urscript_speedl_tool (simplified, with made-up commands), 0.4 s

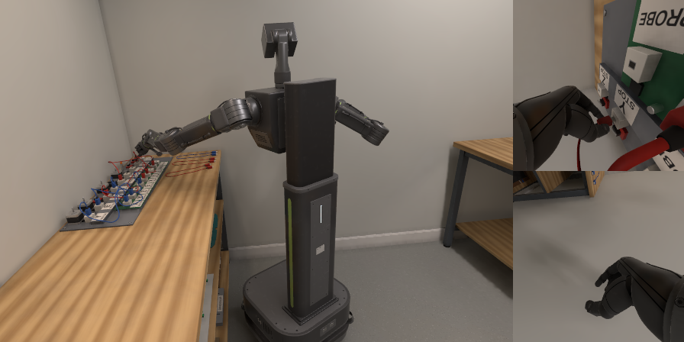R 342 389 1758, 14 68 72, -95 -12 30, 17, tips 13 19 104, 13 60 105, 5 36 62, -8 34 55, -18 33 50. L -669 471 1538, -76 64 -9, 11 0 -99, 2, tips 13 -28 104, 13 -49 105, 6 -37 53, -9 -36 48, -19 -35 43. Base. Camera 526, -2 36 93, 100 6 0

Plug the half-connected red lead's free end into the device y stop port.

right: speedl(in_tool([0.000, 0.000, 0.000, 0.00, 0.00, 0.00]), a=5)
right: rq_move(204)
right: set_thumb([0.000, 0.000, 0.000])
right: set_index([0.000, 0.000, 0.000])
right: set_middle([0.000, 0.000, 0.000])
right: set_ring([0.000, 0.000, 0.000])
right: set_little([0.000, 0.000, 0.000])
left: speedl(in_tool([0.006, 0.003, 0.005, -0.01, -0.01, -0.15]), a=5)
left: rq_move(255)
left: set_thumb([0.000, -0.013, -0.010])
left: set_index([0.002, 0.013, -0.013])
left: set_middle([0.000, 0.000, 0.000])
left: set_ring([0.000, 0.000, 0.000])
left: set_little([0.000, 0.000, 0.000])
set_base([0.000, 0.000, 0.000])
